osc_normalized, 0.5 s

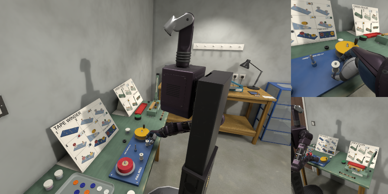R 226 8 54, 28 54 -79, 91 -42 3, 23, tips 13 15 105, 13 64 106, 6 36 61, -8 34 54, -18 33 47. Base. Camera -209 622 686, 56 -74 -38, -80 -60 1

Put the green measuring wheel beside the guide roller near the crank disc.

[-0.015, -0.204, 0.215, 0.002, -0.003, -0.054, 0.43, 0.000, 0.000, 0.000, 0.000, 0.000, 0.000, 0.000, 0.000, 0.000, 0.000, 0.001, 0.007, 0.000, -0.004, 0.014, 0.000, 0.000, 0.000]
